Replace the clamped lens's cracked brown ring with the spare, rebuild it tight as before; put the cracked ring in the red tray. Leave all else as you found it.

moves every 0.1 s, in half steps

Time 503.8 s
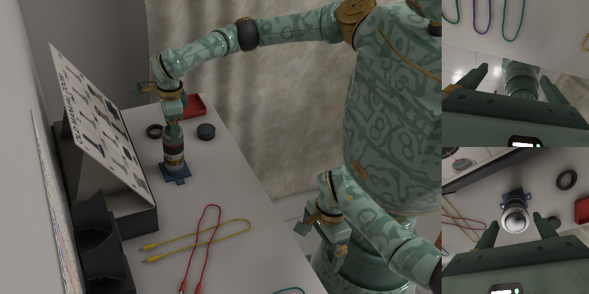C543 R468734514500600500486500599073e519685566 L560746426500600500460500592110e598682365

R500498500498612501500
R503498500498612501500
R501498502500612500500
R500498500500612500500
R500500500500612500500
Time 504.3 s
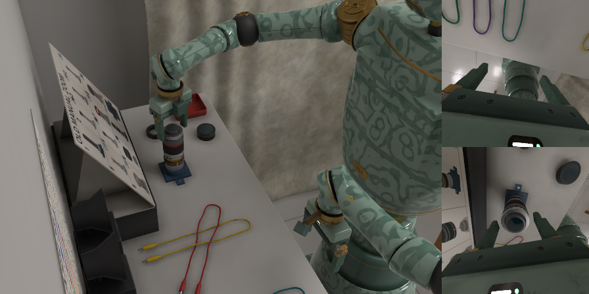C543 R468734514500600500570500571073e518682567 L560746426500600500460500592110e598682365

R502498499500612500500
R501498502500612500500
R501498502498612501500
R501500502500612500500
R500500500500612500500
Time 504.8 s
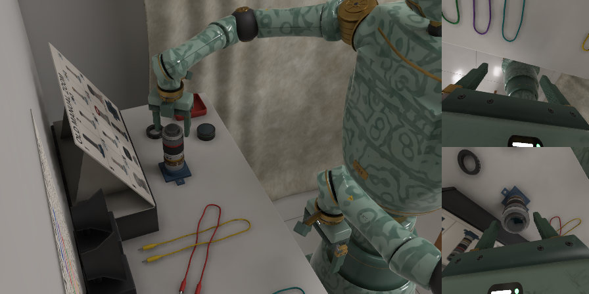C543 R468734514499600500597501477073e517679568 L560746426500600500460500592110e598682365

R500498500500614500500
R503498500498612501500
R503498500498610501500
R501500502500610500500
R500498500500612500500
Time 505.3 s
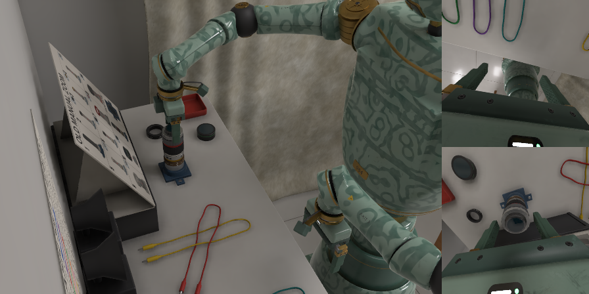C543 R468734514500600501520501402073e517675568 L560746426500600500460500592110e598682365

R502498499500612500500
R502498499498610501500
R500500500498612501500
R501500502500612500500
R500498500500612500500
